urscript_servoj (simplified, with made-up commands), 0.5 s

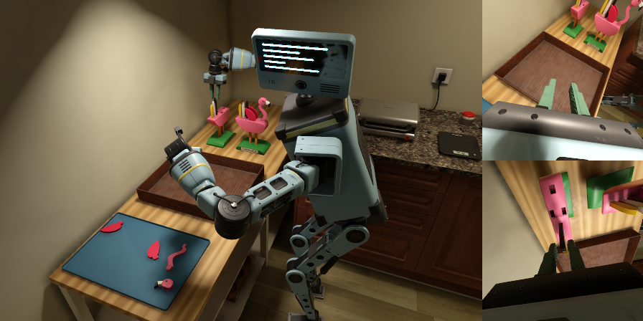R joints 136 49 -104 61 -69 94 114, 596 -420 283, 4 18 -98, -98 21 0, 22. L joints 111 59 -74 105 120 -61 143, 516 168 292, 15 -75 -64, -98 -20 0, 27. Torso joints 426. Base. Camera 57 1173 1010, 21 -80 -56, -97 -23 -3
right: servoj([2.3669, 0.8572, -1.8201, 1.0576, -1.2057, 1.6422, 1.9900])
right: rq_move(204)
left: servoj([1.9438, 1.0229, -1.2977, 1.8353, 2.0864, -1.0578, 2.5018])
left: rq_move(192)
set_torso([0.426])
set_base([0.000, 0.000, 0.0000])

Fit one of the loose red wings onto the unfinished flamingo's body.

right: servoj([2.4226, 0.7737, -1.7519, 1.2016, -1.1719, 1.7301, 1.9549])
